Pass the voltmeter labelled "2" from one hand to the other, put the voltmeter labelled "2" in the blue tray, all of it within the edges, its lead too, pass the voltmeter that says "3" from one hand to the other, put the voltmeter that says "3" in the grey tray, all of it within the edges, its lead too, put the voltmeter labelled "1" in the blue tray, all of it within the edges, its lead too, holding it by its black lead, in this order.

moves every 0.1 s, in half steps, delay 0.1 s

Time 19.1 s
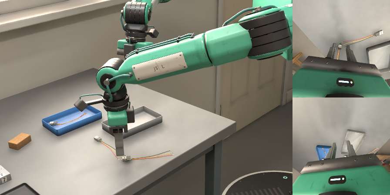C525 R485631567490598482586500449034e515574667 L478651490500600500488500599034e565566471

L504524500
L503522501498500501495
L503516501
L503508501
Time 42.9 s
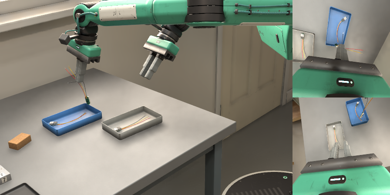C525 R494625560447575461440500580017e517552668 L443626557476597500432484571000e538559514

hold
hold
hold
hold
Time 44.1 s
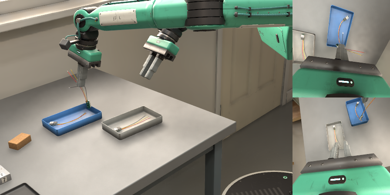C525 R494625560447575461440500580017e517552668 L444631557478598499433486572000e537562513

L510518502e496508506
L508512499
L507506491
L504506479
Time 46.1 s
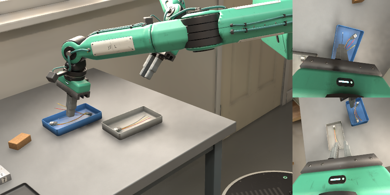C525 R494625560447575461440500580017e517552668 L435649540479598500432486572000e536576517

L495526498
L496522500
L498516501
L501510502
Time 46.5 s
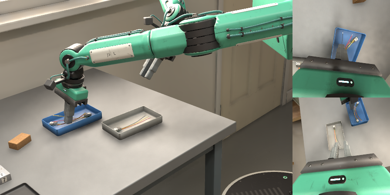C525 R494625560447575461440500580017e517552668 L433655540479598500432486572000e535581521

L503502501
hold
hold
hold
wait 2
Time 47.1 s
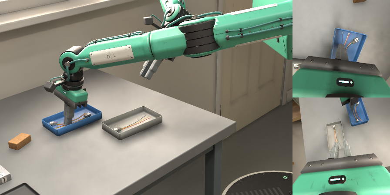C525 R494625560447575461440500580017e517552668 L433655540479598500432486572000e535581522

L507496501
hold
L504496500
hold
hold
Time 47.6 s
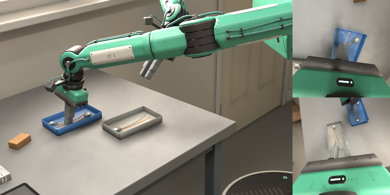C525 R494625560447575461440500580017e517552668 L433655540479598500432486572000e535581521

hold
L505498502500500500510
L505498502500500500509
hold
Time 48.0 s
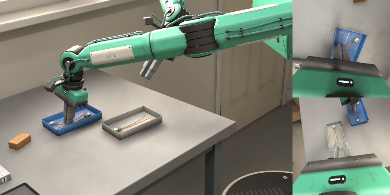C525 R494625560447575461440500580017e517552668 L434655540479598500432486572010e535581521

hold
L503494501
L501484497
L499470494e492488517
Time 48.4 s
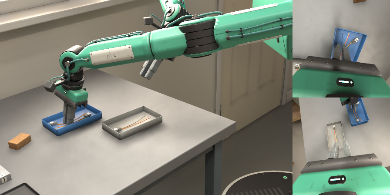C525 R494625560447575461440500580017e517552668 L433654540479598500432486572008e535581521

L497448488
L496428486
L504416485
L518412486
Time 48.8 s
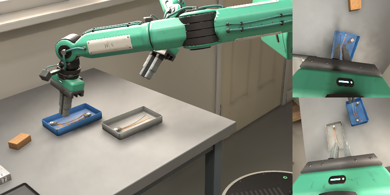C525 R494625560447575460440500580017e517552668 L432641537479598500432486572008e535573519

L537414484e518442446
L552424484
L565442483
L567462484
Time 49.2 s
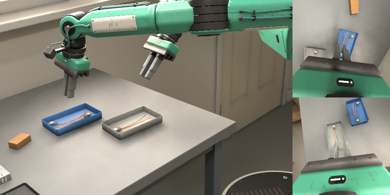C525 R494625560447575460440500580017e517552668 L440627534479598500432485572008e539563508

L555480487
L536490493499502498500
L519498498
hold
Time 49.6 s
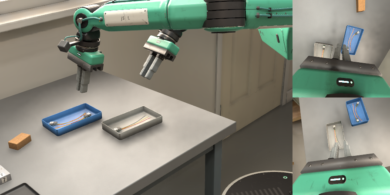C525 R494625560447575461440500580017e517552668 L449623531479598499433486573008e546558495

hold
hold
hold
hold
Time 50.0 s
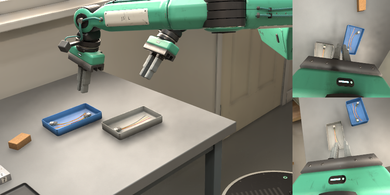C525 R494625560447575461440500580017e517552668 L450623531479598500433486573008e547558495

hold
L501498502
hold
hold
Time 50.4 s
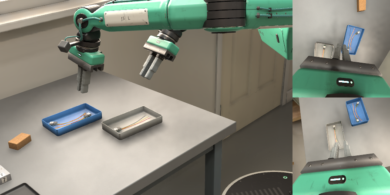C525 R494625560447575461440500580017e517552668 L450623531479598500433486573008e547558495

hold
hold
hold
hold
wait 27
done
